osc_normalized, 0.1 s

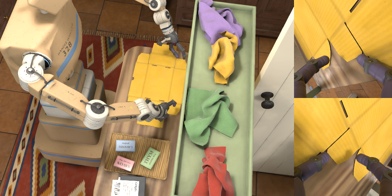R 591 -151 33, 37 50 -79, 46 64 62, 44, tips 0 -31 146, 0 30 147. L 607 174 34, 51 -44 -74, -55 50 -67, 45, tips 0 31 146, 0 -30 147. Base. Camera 581 -974 1646, -6 48 -88, 99 15 1

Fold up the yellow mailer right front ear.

[-0.009, -0.006, 0.000, 0.000, 0.000, 0.000, 0.16, 0.000, 0.000, 0.000, 0.000, 0.000, 0.000, -0.036, -0.012, 0.002, 0.005, 0.003, -0.033, 0.25, 0.000, 0.000, 0.000, 0.000, 0.000, 0.000, 0.000, 0.000, 0.000]
